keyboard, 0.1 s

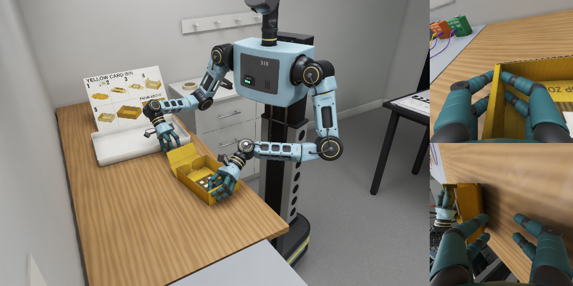R -213 704 1156, 44 70 -55, -44 71 55, 40, tips 19 -28 131, 19 28 131, -19 28 131, -19 -28 131. L -33 718 861, -59 44 -68, -66 23 72, 4, tips 18 5 127, 19 -15 130, -19 -9 129, -19 10 128. Base. Camera 753, -2 50 86, 100 4 0

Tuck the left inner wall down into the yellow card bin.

L> x4
